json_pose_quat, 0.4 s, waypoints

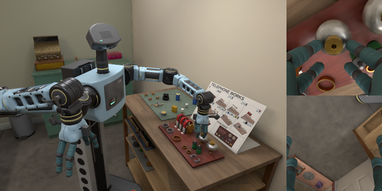R 250 -460 311, -1 1 -100, 0 100 1, 112, tips 19 -66 131, 19 66 131, -19 66 131, -19 -66 131. L 570 138 86, -1 0 -100, 28 -96 0, 30, tips 18 23 131, 19 -24 131, -19 -23 131, -19 23 131. Base. Camera 624 -822 735, -35 84 -41, 92 38 -1
{"right": {"position": [0.250, -0.460, 0.311], "rotation": [0.003, 0.000, -1.000, -0.004], "gripper": 0.112, "thumb": [0.019, -0.066, 0.131], "index": [0.019, 0.066, 0.131], "middle": [-0.019, 0.066, 0.131], "ring": [-0.019, -0.066, 0.131]}, "left": {"position": [0.570, 0.138, 0.086], "rotation": [0.001, -0.990, -0.140, 0.003], "gripper": 0.030, "thumb": [0.018, 0.023, 0.131], "index": [0.019, -0.024, 0.131], "middle": [-0.019, -0.023, 0.131], "ring": [-0.019, 0.023, 0.131]}, "base": [0.000, 0.000, 0.000]}

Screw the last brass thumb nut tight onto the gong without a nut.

{"right": {"rotation": [0.002, 0.000, -1.000, -0.003]}, "left": {"position": [0.583, 0.126, 0.087], "rotation": [0.003, -0.790, -0.614, 0.001], "index": [0.019, -0.023, 0.132]}}
